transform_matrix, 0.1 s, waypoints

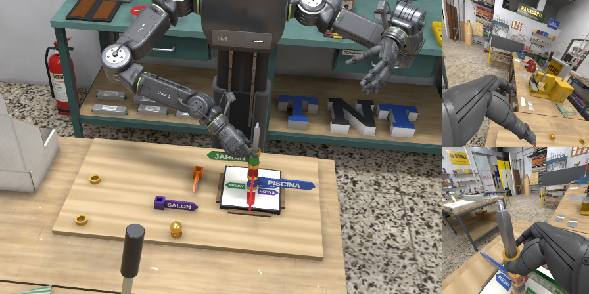R 491 73 179, -19 72 -66, 96 28 3, 18, tips 13 18 104, 12 58 105, 6 38 53, -9 36 47, -18 35 43. L 545 302 496, 24 -80 -55, -96 -28 0, 81, tips 13 10 103, 18 -89 104, 3 -89 105, -11 -90 102, -24 -88 86. Base. Camera 1658 74 1154, -77 -6 -64, -11 99 3
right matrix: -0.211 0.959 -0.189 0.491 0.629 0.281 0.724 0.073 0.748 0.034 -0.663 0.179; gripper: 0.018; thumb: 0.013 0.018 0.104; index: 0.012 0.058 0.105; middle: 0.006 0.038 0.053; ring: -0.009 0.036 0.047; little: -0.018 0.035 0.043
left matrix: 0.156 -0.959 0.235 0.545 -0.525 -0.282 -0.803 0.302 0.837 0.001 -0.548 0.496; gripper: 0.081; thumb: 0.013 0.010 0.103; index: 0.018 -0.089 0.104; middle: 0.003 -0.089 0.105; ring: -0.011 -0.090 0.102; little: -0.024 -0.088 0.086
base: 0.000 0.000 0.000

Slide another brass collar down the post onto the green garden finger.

right matrix: -0.211 0.959 -0.189 0.492 0.630 0.281 0.724 0.073 0.748 0.034 -0.663 0.179; gripper: 0.020; thumb: 0.013 0.016 0.104; index: 0.012 0.059 0.105; little: -0.018 0.036 0.043
left matrix: 0.155 -0.959 0.236 0.545 -0.526 -0.282 -0.802 0.302 0.836 0.000 -0.548 0.496
